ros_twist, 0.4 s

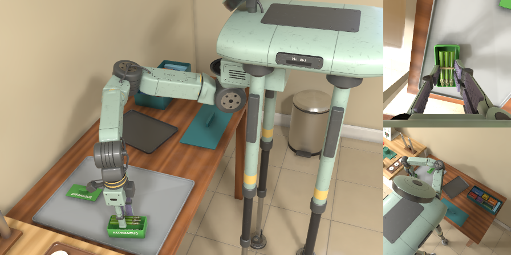R 397 504 68, 0 -1 -100, 29 -96 1, 32. Base. Camera -110 1132 961, 32 -74 -60, -93 -36 -5

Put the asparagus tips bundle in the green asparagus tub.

twist: {linear: {x: -0.001, y: 0.001, z: -0.014}, angular: {x: 0.00, y: 0.00, z: 0.00}}
gripper: {position: 0.047}
cmd_vel: {linear: {x: 0.000, y: 0.000}, angular: {z: 0.000}}
